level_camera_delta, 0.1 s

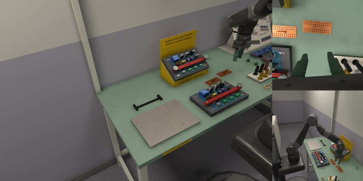R 569 567 994, 0 100 -1, 79 0 61, 44. Base. Camera 693, -5 61 79, 100 8 0

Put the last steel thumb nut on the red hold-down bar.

R498499499500500500500 B500486500
